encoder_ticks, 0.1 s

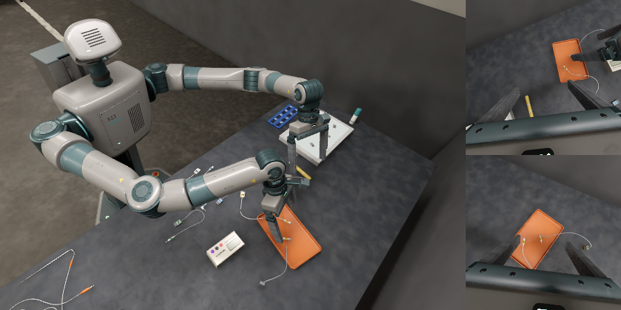R joints 94 2 -72 52 63 -89 -136, 846 15 127, 42 3 -91, 6 -100 0, 120. L joints 96 32 -67 70 -99 92 9, 810 234 197, 38 -19 -91, -46 -89 0, 128. Torso joints 570. Camera 851 -417 889, -31 57 -76, 83 55 8
3114,2067,1232,2643,2770,1040,499,120,3141,2412,1286,2839,920,3089,2152,128,570

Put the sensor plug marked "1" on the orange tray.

3149,2069,1249,2657,2787,998,498,128,3142,2412,1286,2839,920,3089,2152,128,569
